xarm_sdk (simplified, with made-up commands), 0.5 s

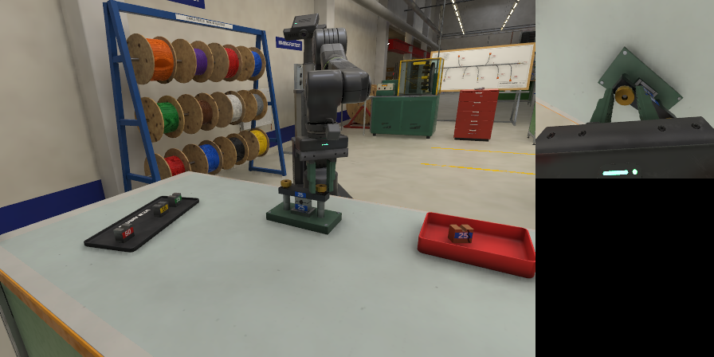R 585 -131 1017, 0 0 -100, 10 -99 0, 32. Base. Camera 1241 -298 1257, -95 6 -30, 8 100 -5
arm.set_servo_cartesian([584.8, -130.7, 1017.4, -180.0, 0.1, 5.9])
arm.set_gripper_position(250)
base.move(0.0, 0.0, 0.0)

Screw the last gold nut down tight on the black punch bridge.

arm.set_servo_cartesian([584.7, -130.8, 1017.8, -180.0, 0.2, 24.8])
arm.set_gripper_position(291)
base.move(0.2, 0.2, 0.0)
